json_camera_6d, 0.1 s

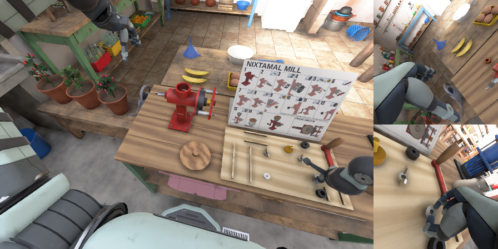R 511 209 570, 0 58 82, 90 -36 25, 9, tips 14 23 91, 15 53 92, 5 37 55, -8 34 49. L -184 -247 494, 0 58 82, -23 80 -56, 81, tips 13 10 103, 18 -89 104, 3 -89 105, -11 -90 102. Base. Camera 607, 0 -58 -82
{"right": {"position": [0.511, 0.209, 0.570], "rotation": [-0.443, -0.732, 0.519, 0.897, -0.362, 0.255], "gripper": 0.009, "thumb": [0.014, 0.023, 0.091], "index": [0.015, 0.053, 0.092], "middle": [0.005, 0.037, 0.055], "ring": [-0.008, 0.034, 0.049]}, "left": {"position": [-0.184, -0.247, 0.494], "rotation": [0.973, 0.187, -0.134, -0.230, 0.796, -0.560], "gripper": 0.081, "thumb": [0.013, 0.010, 0.103], "index": [0.018, -0.089, 0.104], "middle": [0.003, -0.089, 0.105], "ring": [-0.011, -0.090, 0.102]}, "base": [0.000, 0.000, 0.000]}

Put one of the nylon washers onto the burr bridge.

{"right": {"position": [0.508, 0.190, 0.549], "rotation": [-0.442, -0.736, 0.513, 0.897, -0.352, 0.268], "gripper": 0.000, "thumb": [0.015, 0.026, 0.089], "index": [0.016, 0.048, 0.090], "middle": [0.005, 0.037, 0.054], "ring": [-0.008, 0.035, 0.049]}, "left": {"position": [-0.184, -0.247, 0.493], "rotation": [0.973, 0.186, -0.135, -0.230, 0.796, -0.559], "gripper": 0.081, "thumb": [0.013, 0.010, 0.103], "index": [0.018, -0.089, 0.104], "middle": [0.003, -0.089, 0.105], "ring": [-0.011, -0.090, 0.102]}, "base": [0.000, 0.000, 0.000]}
